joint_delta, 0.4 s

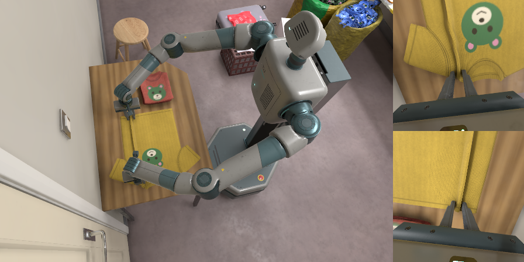R joints 72 22 -91 57 -100 74 -53, 743 -207 15, 0 -1 -100, 100 -1 0, 23. L joints 76 18 -101 54 -92 70 -53, 748 177 14, 0 0 -100, -100 0 0, 23. Torso joints 742. Base. Camera 654 552 1387, -17 -39 -90, -97 24 8

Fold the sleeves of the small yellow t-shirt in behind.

R498499500497500498499494 L497499500497500498499493 B500500500
